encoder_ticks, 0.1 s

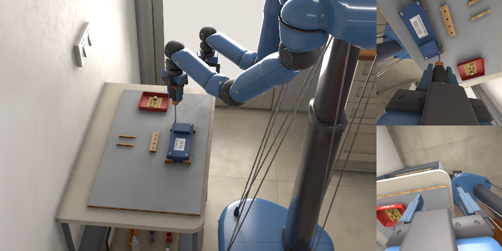R joints 46 -4 100 0 -96 49, 312 -453 101, 0 0 -100, -100 8 0, 86. L joints -48 32 66 0 -99 99, 445 -189 196, 0 0 -100, 78 -63 0, 33. Torso joints 829. Base. Camera 376 1392 1468, 1 -74 -67, -100 -1 0
2568,2004,3185,2048,955,2606,86,1502,2417,2804,2048,922,3174,33,829,0,0,2048

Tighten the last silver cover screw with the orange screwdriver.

2568,2004,3184,2048,955,2606,86,1503,2416,2793,2048,934,3235,0,829,0,0,2048
